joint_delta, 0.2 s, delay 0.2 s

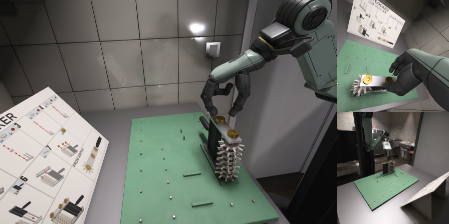R joints -20 -3 135 -24 -101 29, 482 76 213, 1 0 -100, 94 -35 1, 32, tips 19 31 148, 30 82 150, 9 82 150, -13 49 79. Torso joints 816. Base. Camera 631 481 422, 2 -89 -46, -100 0 -4

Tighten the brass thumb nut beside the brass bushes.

R498501513576517398501t500500500i500500500m500500500r500500499 B500500500
